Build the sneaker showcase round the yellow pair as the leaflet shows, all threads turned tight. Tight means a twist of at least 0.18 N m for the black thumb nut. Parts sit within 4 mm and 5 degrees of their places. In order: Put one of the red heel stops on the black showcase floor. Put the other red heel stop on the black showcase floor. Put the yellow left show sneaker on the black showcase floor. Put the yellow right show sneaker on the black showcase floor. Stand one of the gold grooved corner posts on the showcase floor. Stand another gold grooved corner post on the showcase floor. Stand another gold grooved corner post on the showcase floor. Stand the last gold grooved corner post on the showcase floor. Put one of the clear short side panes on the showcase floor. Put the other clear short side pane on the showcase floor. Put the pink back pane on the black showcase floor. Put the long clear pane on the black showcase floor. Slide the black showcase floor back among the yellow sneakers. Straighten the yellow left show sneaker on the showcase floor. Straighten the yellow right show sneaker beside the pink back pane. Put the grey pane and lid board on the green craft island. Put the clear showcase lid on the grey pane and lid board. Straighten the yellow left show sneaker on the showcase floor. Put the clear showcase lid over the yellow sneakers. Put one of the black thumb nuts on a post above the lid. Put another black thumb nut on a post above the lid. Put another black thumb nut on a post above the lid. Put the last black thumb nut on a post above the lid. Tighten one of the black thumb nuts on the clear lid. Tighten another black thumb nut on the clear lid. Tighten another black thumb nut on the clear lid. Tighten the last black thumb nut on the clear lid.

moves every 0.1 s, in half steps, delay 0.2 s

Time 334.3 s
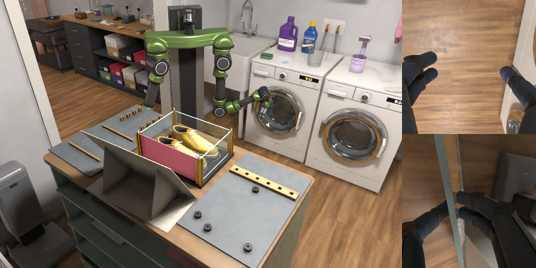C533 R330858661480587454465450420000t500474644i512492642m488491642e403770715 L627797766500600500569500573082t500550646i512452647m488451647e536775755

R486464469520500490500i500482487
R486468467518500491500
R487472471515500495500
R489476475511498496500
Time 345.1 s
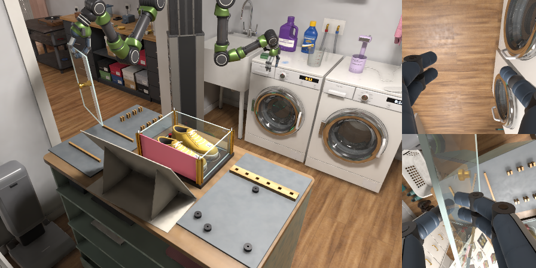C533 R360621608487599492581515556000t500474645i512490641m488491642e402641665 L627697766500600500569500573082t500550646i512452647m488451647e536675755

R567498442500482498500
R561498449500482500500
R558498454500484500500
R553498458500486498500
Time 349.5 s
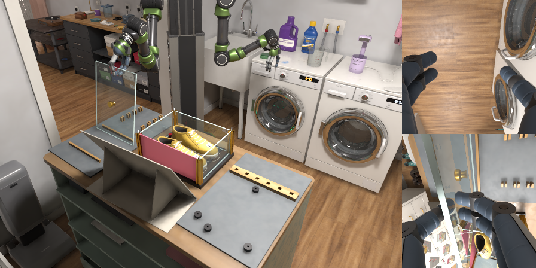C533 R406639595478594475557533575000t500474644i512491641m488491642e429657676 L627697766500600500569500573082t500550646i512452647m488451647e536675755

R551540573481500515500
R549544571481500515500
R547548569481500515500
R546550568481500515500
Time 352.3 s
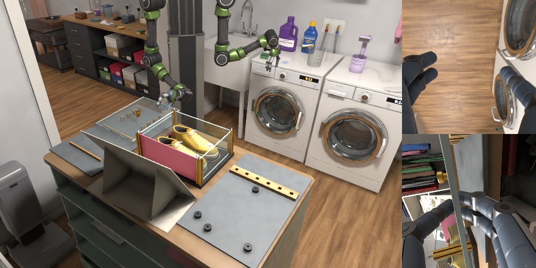C533 R441712643441525423515597519001t500475644i512493642m488493643e421674741 L627697766500600500569500573082t500550646i512452647m488451647e536675755

hold
R498500502
R496502499
Ri500482487
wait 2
R498502500500500500500t500512497i500489493m500490494
R498504500t500502500i500498499m500498499
R498504500t500499500i500501500m500501500
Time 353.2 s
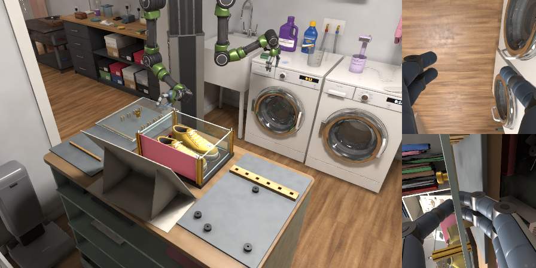C533 R441712643441525423515597519001t500475644i512493642m488493643e421674741 L627697766500600500569500573082t500550646i512452647m488451647e536675755

R498504500t500498500i500502500m500502500
Rt500496500i500502499m500503499
Rt500493500i500509500m500509500
R500500502t500485501i500525501m500523501
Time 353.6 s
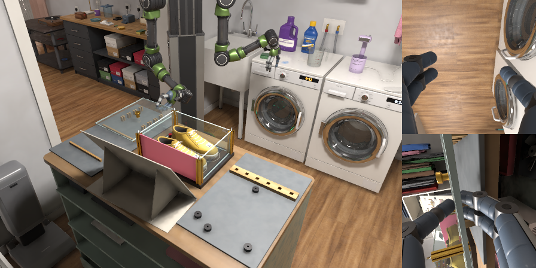C533 R440713643441524423515597519004t500474644i512495644m488495644e421674741 L627697766500600500569500573082t500550646i512452647m488451647e536675755

R501500504t500478501i500538503m500535503
R506500511t500473501i500540503m500538503
R514500523t500477500i500533502m500532502
R524498535t500488500m500522500
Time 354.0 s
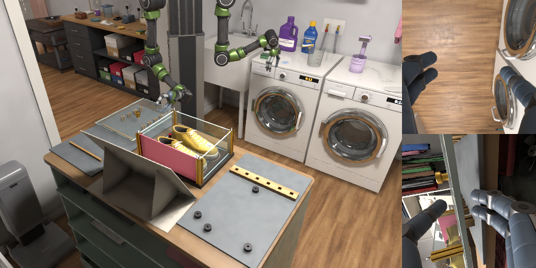C533 R440713643441525423515597519031t500463645i512511644m488510644e421674740 L627697766500600500569500573082t500550646i512452647m488451647e536675755

R529496547t500498500
R538496556t500503500m500506499
R543496562t500506500
R545494552507496493500t500506500i500501500
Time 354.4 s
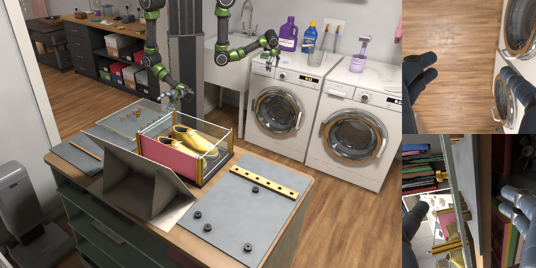C533 R444713648441525423515597519093t500438646i512549647m488548647e420674740 L627697766500600500569500573082t500550646i512452647m488451647e536675755

R548492534519490487500t500507500
R559488510537480477500
R573484490553470468500
R593480474566460464500t500501500
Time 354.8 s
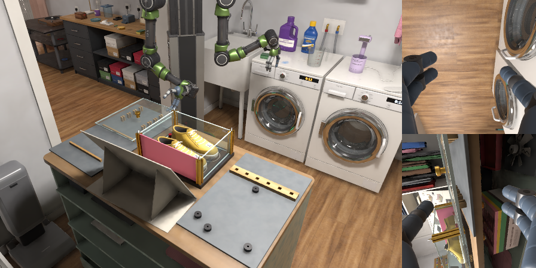C533 R453712657443530423518595524088t500445646i512550647m488551646e418674738 L627697766500600500569500573082t500550646i512452647m488451647e536675755

R607478466574452466500
R618476458577446471500
R625474456578444475500
R628474452577444481500
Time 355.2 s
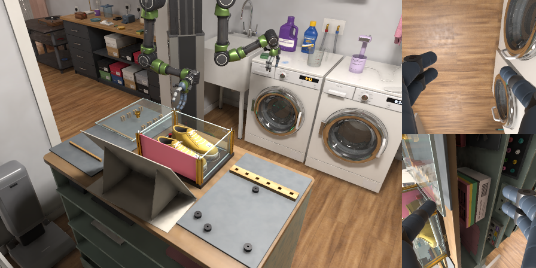C533 R468710654469567433526574562086t500448646i512550647m488551646e414673740 L627697766500600500569500573082t500550646i512452647m488451647e536675755

R626474450578444487500
R618478450573448494500
R605480456566452499500
R578484469551464502500
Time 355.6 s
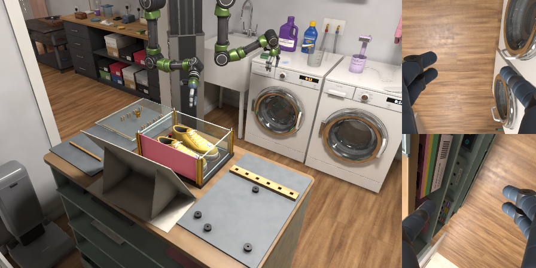C533 R491707647496594467506533594086t500448646i512550647m488551646e428675734 L627697766500600500569500573082t500550646i512452647m488451647e536675755

R551488482535474501500
R525494495518486500500
hold
R500498502
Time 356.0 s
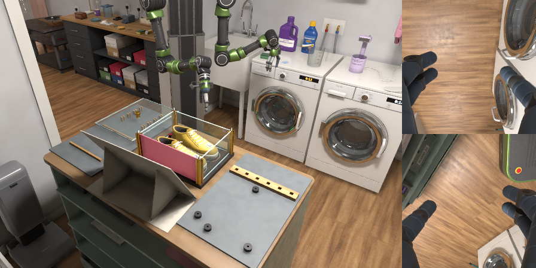C533 R507705640499600500483500599086t500448646i512550647m488551646e446673717 L627697765500600500569500573082t500550646i512452647m488451647e536675755

hold
hold
R498498502
R498492502 L498492502
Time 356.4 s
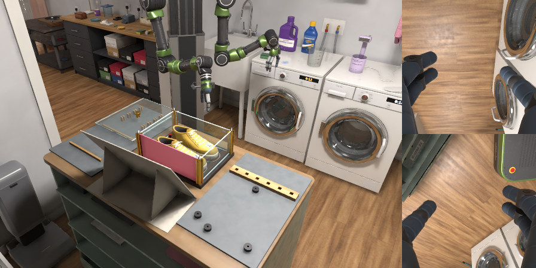C533 R509704641500600503480496598086t500448646i512550647m488551646e447672715 L627697766500600500569500573082t500550646i512452647m488451647e536675755

R498480502e502482498 L498480502e500482500
R498466502e502466498 L498466502e500466500
R498452502e502452498 L498452502e500452500
R498444502e502450498 L498442502e502450500
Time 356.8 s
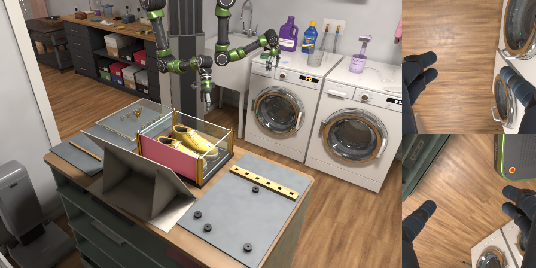C533 R509703640500600504480496598086t500448646i512550647m488551646e447672715 L627696766500600500569500573082t500550646i512452647m488451647e536675755

R498438502e503448496 L498438502e504450499
R498442502e503448496 L498442502e504450501
R498446502e502450498 L498446502e502450500
R498448502e502450498 L498448502e500450500
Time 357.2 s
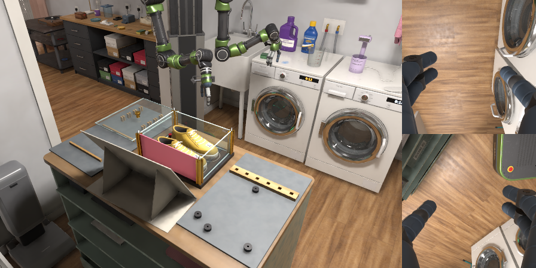C533 R509694640500600503480496598086t500448646i512550647m488551646e447663715 L627686766500600500569500573082t500550646i512452647m488451647e536666755

R498450502e500450500 L498450502e500450500
R498450502e500450500 L498450502e498450500
R498450502e500450500 L498450502e500450500
R498450502e502450498 L498448502e500450500
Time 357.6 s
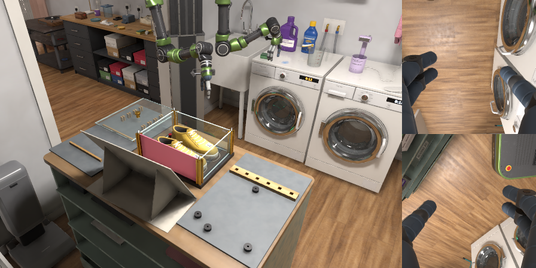C533 R509684640500600503480496598086t500448646i512550647m488551646e448654714 L627677766500600500569500573082t500550646i512452647m488451647e537657755

R498450502e500450498 L498450502e500450500
R498450502e502450498 L498450502e500450500
R498450502e500450500 L498450502e498450500
R498448502e500450498 L498448502e500450500
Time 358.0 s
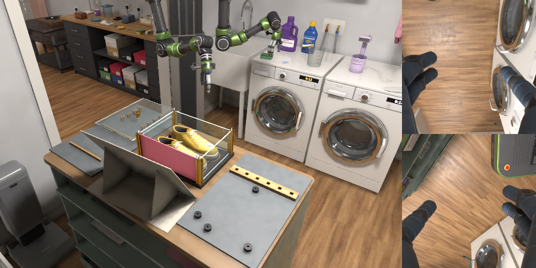C533 R509676640500600504480496598086t500448646i512550647m488551646e448645715 L627668766500600500569500573082t500550646i512452647m488451647e537648755

R498450502e500450500 L498448502e500450500
R498456502e500450500 L498456502e496450499
R498468502e498456502 L498468502e494454501
L496482501
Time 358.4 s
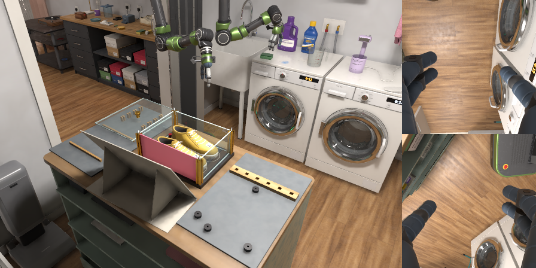C533 R509667640500600503480497598086t500448646i512550647m488551646e448636715 L627659766500600500569500573082t500550646i512452647m488451647e537639755

hold
hold
R498496502
hold
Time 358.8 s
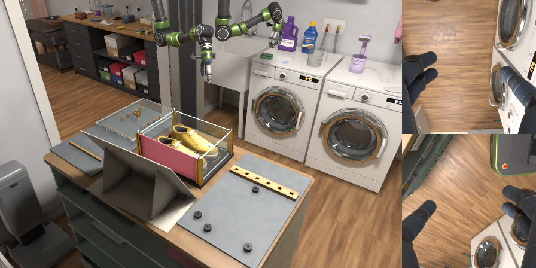C533 R509663640500600503480497598086t500448646i512550647m488551646e447631715 L627656766500600500569500573082t500550646i512452647m488451647e536634755

hold
hold
B502502497
B507507492
B512513486
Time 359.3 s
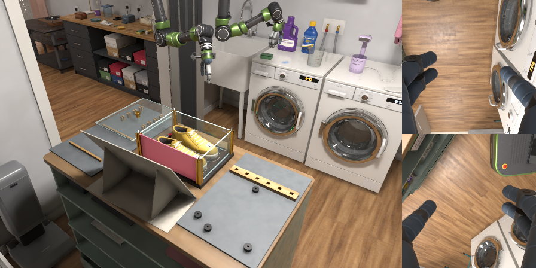C533 R509663640500600503480497598086t500448646i512550647m488551646e447631715 L627655766500600500569500573082t500550646i512452647m488451647e536634755

B518519480
B523524474
B528529469
B532533464
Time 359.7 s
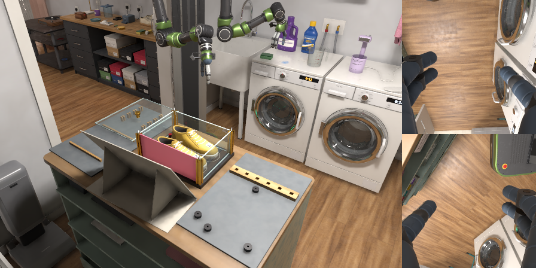C533 R509662636500600503484497599086t500448646i512550647m488551646e451631713 L632655757501600500572500570082t500550646i512452647m488451647e541634749

B536536459
B540539455
B543543452
B546545449
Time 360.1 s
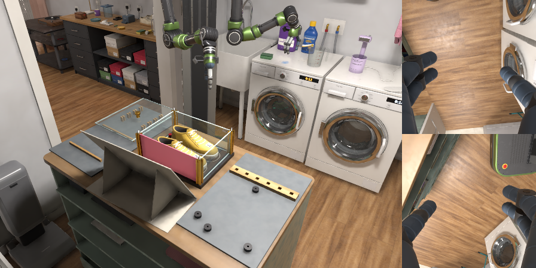C533 R512663623500600503495497600086t500448646i512550647m488551646e462631705 L648655729500600500579500562082t500550646i512452647m488451647e556634732

B548547447
B550548445
B551550444
B551550443
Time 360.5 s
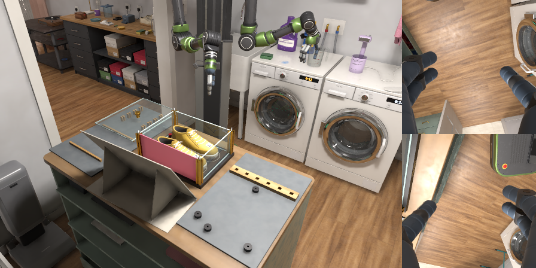C533 R513662603501600503510497599086t500448646i512550647m488551646e476631692 L663655688500600500587500549082t500550646i512452647m488451647e573634705

B551549444
B550548445
B548547447
B545545449
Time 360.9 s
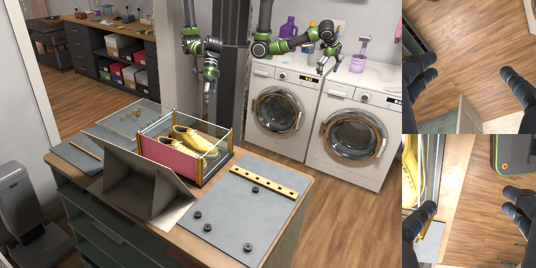C533 R511663582501600503527497596086t500448646i512550647m488551646e490631676 L673656639500600500594500533082t500550646i512452647m488451647e587634671

B543542452
B540539455
B536536460
B531532464
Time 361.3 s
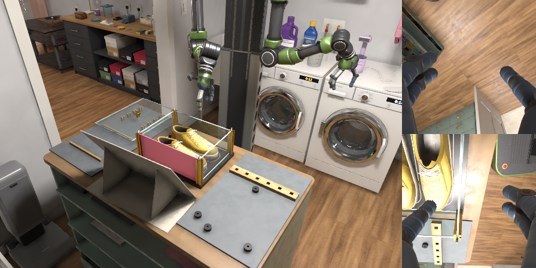C533 R506663565502600503540496591086t500448646i512550647m488551646e499631659 L675656599500600500598500520082t500550646i512452647m488451647e594634640

B526527469
B522522475
R498498508500500500500 B517518481
B512513486
